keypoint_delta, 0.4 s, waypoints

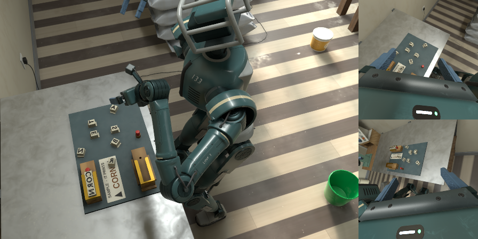R -209 886 1269, -38 65 -66, -64 33 69, 110. L -176 881 794, -54 66 52, 77 14 63, 110. Base. Camera 1231, 0 79 61, 100 0 0

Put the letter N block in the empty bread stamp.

R479537449471509530530470449 L500500500 B500500500
